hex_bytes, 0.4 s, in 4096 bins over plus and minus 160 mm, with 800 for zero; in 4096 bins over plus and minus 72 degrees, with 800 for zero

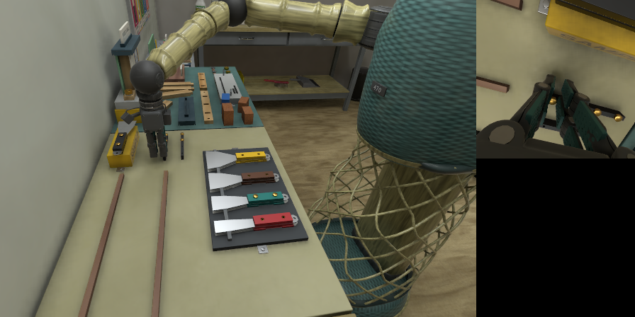R -229 488 705, 0 100 0, -16 0 99, 14. Base. Camera 523, 2 59 81, 100 -4 0

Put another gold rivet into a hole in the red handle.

7FA7F8793800800800F07800800800
